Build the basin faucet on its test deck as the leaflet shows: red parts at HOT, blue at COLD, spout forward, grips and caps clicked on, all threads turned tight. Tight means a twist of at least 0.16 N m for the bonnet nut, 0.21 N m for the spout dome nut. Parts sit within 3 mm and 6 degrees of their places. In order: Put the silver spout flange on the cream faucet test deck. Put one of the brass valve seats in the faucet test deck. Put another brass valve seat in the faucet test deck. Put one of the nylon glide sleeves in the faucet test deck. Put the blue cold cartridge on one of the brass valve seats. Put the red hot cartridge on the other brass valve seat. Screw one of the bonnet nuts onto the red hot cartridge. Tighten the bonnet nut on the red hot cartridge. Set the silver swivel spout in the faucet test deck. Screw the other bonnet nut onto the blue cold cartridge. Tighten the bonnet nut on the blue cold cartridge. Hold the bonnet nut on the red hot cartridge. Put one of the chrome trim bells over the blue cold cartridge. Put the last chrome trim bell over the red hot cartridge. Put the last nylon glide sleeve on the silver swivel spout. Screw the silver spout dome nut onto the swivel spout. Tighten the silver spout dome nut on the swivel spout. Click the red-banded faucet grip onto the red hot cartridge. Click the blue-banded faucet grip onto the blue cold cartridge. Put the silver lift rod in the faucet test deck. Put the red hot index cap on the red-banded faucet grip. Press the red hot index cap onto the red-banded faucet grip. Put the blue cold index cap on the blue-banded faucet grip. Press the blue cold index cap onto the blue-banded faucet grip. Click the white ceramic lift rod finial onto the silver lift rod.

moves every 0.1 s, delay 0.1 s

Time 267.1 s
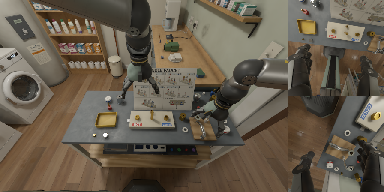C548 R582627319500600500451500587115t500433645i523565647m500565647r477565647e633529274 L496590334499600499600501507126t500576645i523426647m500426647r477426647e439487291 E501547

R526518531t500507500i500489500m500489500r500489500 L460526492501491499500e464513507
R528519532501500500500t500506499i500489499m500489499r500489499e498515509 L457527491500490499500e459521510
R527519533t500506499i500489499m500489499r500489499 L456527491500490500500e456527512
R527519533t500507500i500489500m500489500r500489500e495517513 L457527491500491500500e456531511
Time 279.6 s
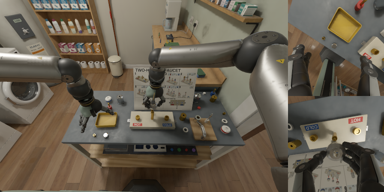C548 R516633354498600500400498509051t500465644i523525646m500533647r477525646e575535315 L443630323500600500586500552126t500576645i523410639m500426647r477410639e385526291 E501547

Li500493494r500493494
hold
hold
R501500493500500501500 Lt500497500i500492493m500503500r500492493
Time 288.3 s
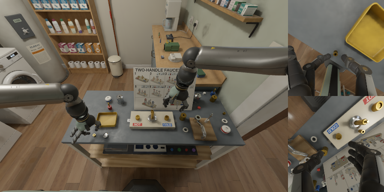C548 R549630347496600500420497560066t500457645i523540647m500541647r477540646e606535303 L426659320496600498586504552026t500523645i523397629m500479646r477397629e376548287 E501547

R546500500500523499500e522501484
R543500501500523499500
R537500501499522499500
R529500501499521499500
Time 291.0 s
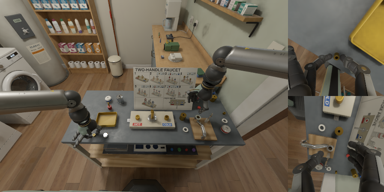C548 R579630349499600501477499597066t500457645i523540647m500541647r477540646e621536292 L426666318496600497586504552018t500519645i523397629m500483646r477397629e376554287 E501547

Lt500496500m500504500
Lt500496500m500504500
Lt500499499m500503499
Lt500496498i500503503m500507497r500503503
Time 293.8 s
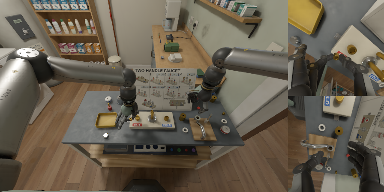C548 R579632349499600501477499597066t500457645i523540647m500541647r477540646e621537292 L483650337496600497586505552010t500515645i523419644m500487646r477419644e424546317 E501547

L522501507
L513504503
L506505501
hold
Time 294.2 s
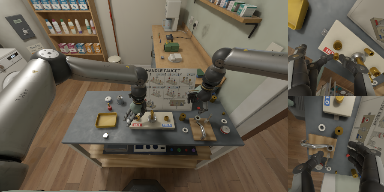C549 R579632349499600501477499597066t500457645i523540647m500541647r477540646e621537292 L493651340496600497586505551010t500515645i523419644m500487646r477419644e434547319 E501547

hold
L499499499
hold
hold
hold
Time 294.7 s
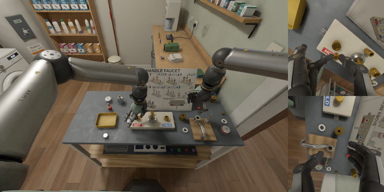C548 R579632349499600501477499597066t500457645i523540647m500541647r477540646e621537292 L494652341496600498586505552010t500515645i523419644m500487646r477419644e435548319 E501547

L498499499
hold
L498499499
hold
hold
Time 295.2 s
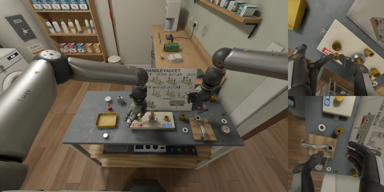C548 R579632349499600501477499597066t500457645i523540647m500541647r477540646e621537292 L494652341496600498586505552010t500515645i523419644m500487646r477419644e435548319 E501547

hold
Rt500498501i500504501m500502501r500505501
Rt500489503i500518501m500510502r500519501
Rt500478503i500538497m500522502r500538497
Rt500474501i500554484m500528500r500554484
Rt500477498i500539487m500523498r500539487
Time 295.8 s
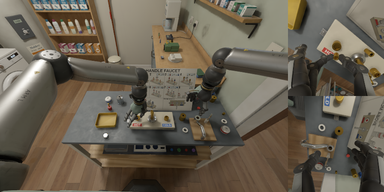C548 R579632349499600501477499597094t500444648i523566647m500556649r477566647e621537292 L494652341496600498586505552010t500515645i523419644m500487646r477419644e435548319 E501547

Rt500485497i500522488r500522488
Rt500491497i500511492r500511492
Ri500507494m500502499r500507494
Rt500498499
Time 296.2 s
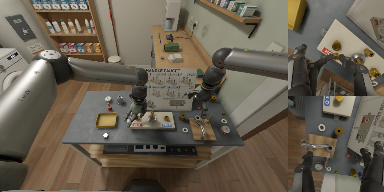C548 R579632349499600501477499597126t500426646i523599632m500573647r477599632e621537292 L494652341496600498586505552010t500515645i523419644m500487646r477419644e435548319 E501547

Rt500503500m500497500 L498499500
Rt500507500m500493500r500502498 L497499502
Rt500509500m500490500 L496499504500500499500
Rt500510499m500490499 L495500504
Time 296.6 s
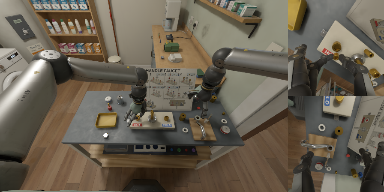C548 R579632349499600501477499597121t500430646i523602629m500568647r477599632e621537292 L493652342496600498586505552010t500515645i523419644m500487646r477419644e435548319 E501547

Rt500509499m500490499 L495500503499500499500
Rt500508500m500489500 L496499503
Rt500506500m500489500 L496500504
Rt500506500m500489500 L496501504500500499500
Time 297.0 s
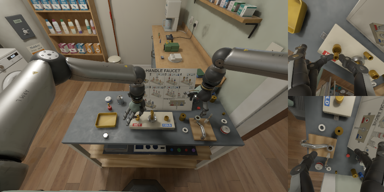C548 R579632349499600501477499597098t500440645i523602629m500555646r477600632e621537292 L492652344497600496586504552010t500515645i523419644m500487646r477419644e433548319 E501547

Rt500507499m500488500 L497502502
Rt500508499m500488500 L498503501
Rt500508499m500488500 L499504500
Rt500508500m500488500 L499505499
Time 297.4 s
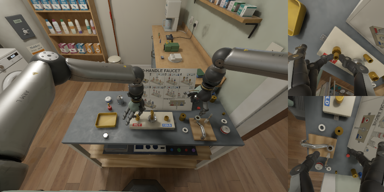C548 R579632349499600501477499597076t500447645i523602629m500542646r477600632e621537292 L491654345498600496586504552010t500515645i523419644m500487646r477419644e433549319 E501547

Rt500509500m500488500 L499505499
Rt500509500m500488500 L499505499
Rt500509500m500488500 L499505498
Rt500509500m500495500 L499505498
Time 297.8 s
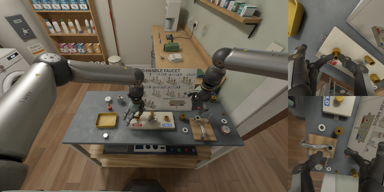C548 R579632349499600501477499597054t500456645i523602629m500528647r477600632e621537292 L491656345498600496586504552010t500515645i523419644m500488646r477419644e433550319 E501547

Rt500511500m500495500 L499499499t500493497i500501500m500509497r500501500
Rt500512500
Rt500512500
Rm500499500 Li500503501r500503501
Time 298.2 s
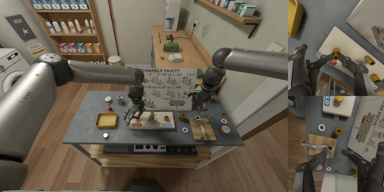C548 R579632349499600501477499597037t500467645i523602629m500522647r477600632e621537292 L491656345498600496586504552010t500515644i523420644m500487646r477420644e433551319 E501547

Rt500502500i500498502m500494499r500502499
Rt500501500i500495504r500499500
Rt500504498i500494505m500491497r500498502 Lt500496499i500499500m500505499r500499500
Rt500503500i500502498m500503501r500503497 Lt500499500m500501500
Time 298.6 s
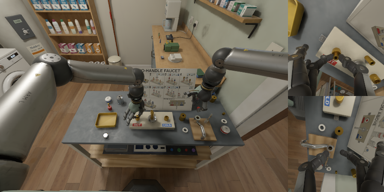C548 R579632349499600501477499597027t500472645i523599632m500517646r477599632e621537292 L491656345498600496586504552010t500515644i523422645m500487646r477422645e433550319 E501547

Rt500501500i500504497m500503501 Lt500501500m500499500
Rt500503500i500502499m500499500r500500499
Rt500502501i500502498m500503501r500502499 Lt500501500m500499500
Lt500501500m500498500
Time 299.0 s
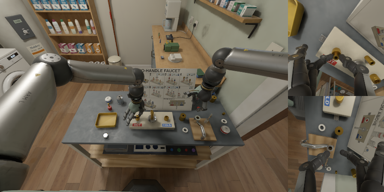C548 R579632349499600501477499597024t500475644i523602630m500517646r477601630e621537292 L491656345498600496586504552013t500516645i523421645m500486646r477421645e433550319 E501547

Lt500504499m500495500
Rt500501500i500501499 Lt500505499m500494500
Lt500504500i500493496m500496500r500493496
Li500487492r500487492
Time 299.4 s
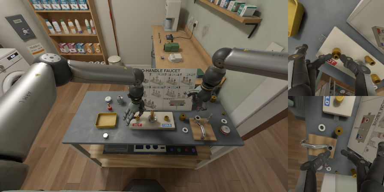C548 R579632349499600501477499597026t500477645i523602629m500520647r477603629e621537292 L491656345498600496586504552020t500520644i523421645m500481646r477421645e433551319 E501547

Li500483489r500483489
Li500487491r500487491
Li500490493m500499501r500490493
Li500493495r500493495
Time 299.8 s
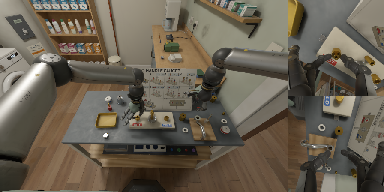C548 R579632349499600501477499597026t500477645i523603629m500521647r477603629e621537292 L491656345498600496586504552023t500521645i523404634m500481646r477404634e433551319 E501547

Li500495496r500495496
R502499499 L499496498i500497498r500497498
R509500500501500498500 L499488498500501500500
R519501502501500497500 L494482501500502500500i500498498r500498498
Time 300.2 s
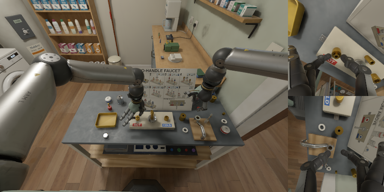C549 R580632349500600501477499597026t500477645i523603629m500521647r477603629e621537292 L491655345498600496586504551024t500521645i523399631m500479647r477399631e433550319 E501547

R529503503501500497500 L483481507500505499500
R537505504502500497500 L471482513501508499500t500504501m500497500
R543507505502500497500 L460485518501509500500t500507501m500494500
R547510506501500497500e507504493 L453487522501510500500t500507500
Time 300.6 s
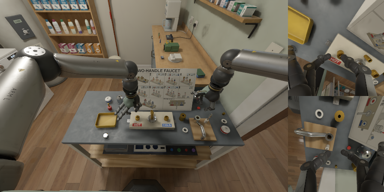C548 R594634351504600503477498597026t500477645i523603629m500521647r477603629e624538289 L482647349498600497590503544026t500523645i523397629m500478647r477397629e427545318 E501547

R548513506501500497500e505504495 L452489522500511499500m500495500
R546514506502500496500 L452490522500511499500
R545517506502500496500 L452490522501511500500
R544520506502500496500 L454490520501512500500
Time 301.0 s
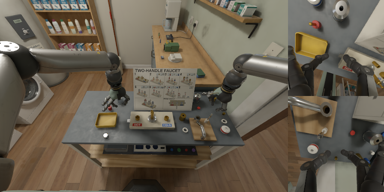C549 R615640354508600504477498597026t500477645i523603629m500521647r477603629e628540285 L462643359499600498596502529038t500528645i523397629m500473647r477397629e415540314 E501547

R545523505502500496500 L457490519501512500500
R540523505502500496500 L463491516501511500500
R535523504502500497500 L469492514501510499500
R527522503502500497500 L476494511501510499500
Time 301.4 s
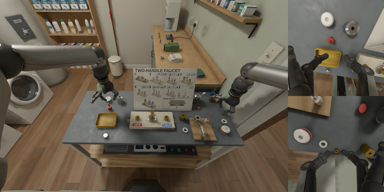C548 R634650357513599506477497597026t500477645i523603629m500521647r477603629e629546285 L444639367499600499599501511038t500529645i523397629m500472647r477397629e408537311 E501547

R520519501502500497500 L482496507500510500500
R514516501502500497500 L488497504500508500500
R508512500 L495498501501504500500
R503508499
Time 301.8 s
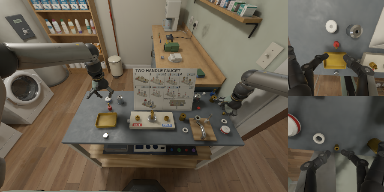C549 R643659358517598508477496597026t500477645i523603629m500521647r477603629e628551286 L438637370500600499600500499038t500529645i523397629m500472647r477397629e406536309 E501547

hold
L499500499500500500500
hold
hold
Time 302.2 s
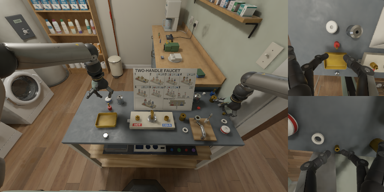C548 R643661358517598509477496597026t500477645i523603629m500521647r477603629e628553287 L438638371500600500600500498038t500529645i523397629m500472647r477397629e406536309 E501547

hold
hold
R498498499
R497498499
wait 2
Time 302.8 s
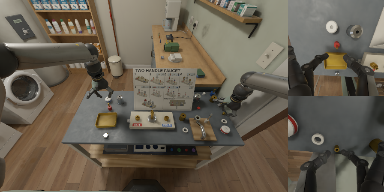C549 R643660358517598509477496597026t500477645i523603629m500521647r477603629e628553287 L438638371500600500600500498038t500529645i523397629m500472647r477397629e406536309 E501547

hold
R502503501500500499500
R504507503
R503510503
R501510502
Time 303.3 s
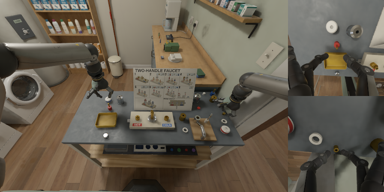C548 R644663360518598509477496597026t500477645i523603629m500521647r477603629e626554288 L438638371500600500600500498038t500529645i523397629m500472647r477397629e406536309 E501547

R500508500
R500506499
hold
hold
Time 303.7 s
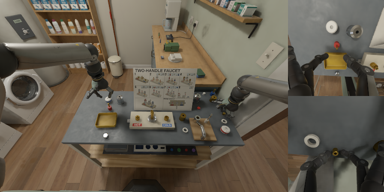C548 R644666360518598508477496597026t500477645i523603629m500521647r477603629e625557290 L438638371500600500600500498038t500529645i523397629m500472647r477397629e406536309 E501547

Rt500504500m500496500
Rt500505500m500494500
Rt500505500
Rt500505500m500494500
Rt500505500m500494500
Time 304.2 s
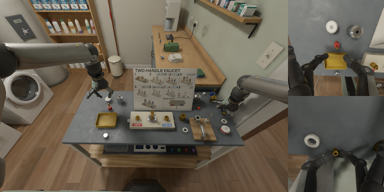C548 R644666360518598508477496597018t500480645i523603629m500516647r477603629e625557290 L438638371500600500600500498038t500529645i523397629m500472647r477397629e406536309 E501547

Rt500505500m500494500
Rt500501500m500498499
R499500499t500503498i500499501m500494497r500499501
Rt500506497i500495504m500489495r500495505
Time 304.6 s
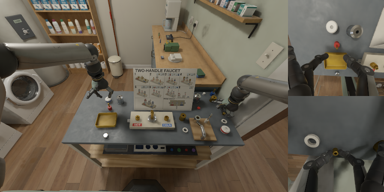C548 R644666360518598508477496597012t500483645i523603629m500513648r477603629e625557290 L438638371500600500600500498038t500529645i523397629m500472647r477397629e406536309 E501547

Rt500508497i500494505m500488495r500494505
Ri500494505r500494505
Ri500494505r500492506
Ri500494505r500495504
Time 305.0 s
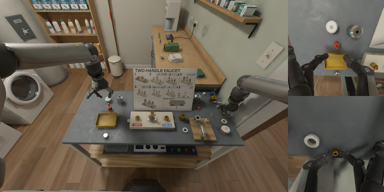C548 R644666360518598508477496597010t500484644i523597633m500511646r477595635e625557290 L438638371500600500600500498038t500529645i523397629m500472647r477397629e406536309 E501547

Ri500493505r500496503
Ri500493504
R499495499i500493504
R499488499i500493504
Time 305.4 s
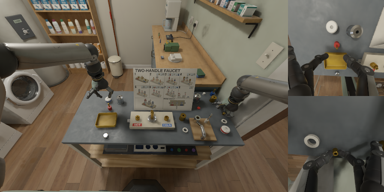C548 R644666360518598508476496597010t500484644i523590639m500511646r477590640e625557290 L438638371500600500600500498038t500529645i523397629m500472647r477397629e406536309 E501547

R496477499t500506498i500493504m500491496
R490468498t500503499m500494498r500501499
R480466497500499500500i500500499m500496498r500503498
R466469496500498500500i500504497m500495498r500504497 L499499498
